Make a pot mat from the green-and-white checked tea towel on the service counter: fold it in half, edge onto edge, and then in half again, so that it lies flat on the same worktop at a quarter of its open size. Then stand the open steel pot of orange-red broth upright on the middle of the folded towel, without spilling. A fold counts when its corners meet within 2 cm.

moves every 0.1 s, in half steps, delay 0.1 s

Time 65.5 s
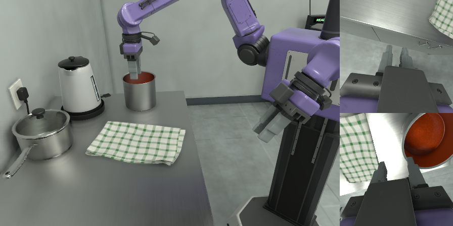C531 R464604492500600500512500599045e543522503 L550597378442581492487500599020e663553359

Re499500494
hold
hold
R500526500
R500554500
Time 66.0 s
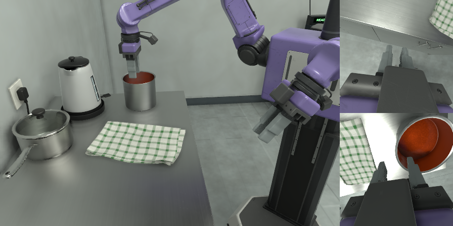C531 R463605495500600500511500599045e542523502 L551597378442581492487500599020e663553359

R500576500
R500576498
R502570500
R502560500
R502552500
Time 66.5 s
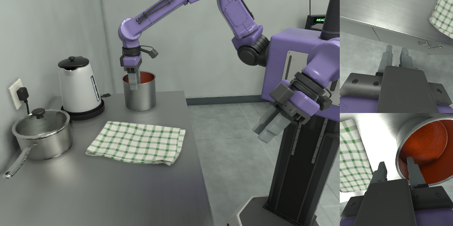C531 R463619495500600500511500599045e538526501 L550597378442581492487500599020e663553359

R500540500
R500526500
hold
hold
hold
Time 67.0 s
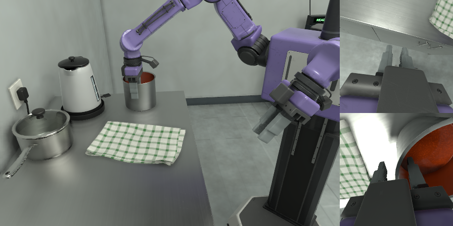C531 R463627495500600500511500599045e534528500 L550597378442581492487500599020e663553359

hold
hold
R500500500500500500460
R500500500500500500460
R500498500500500500460
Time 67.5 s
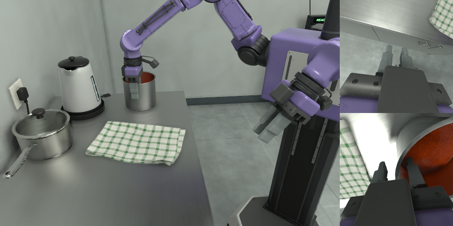C531 R463627495500600500511500599028e534528500 L551597378442581492487500599020e663553359

R500498498498500500487
hold
hold
hold
hold
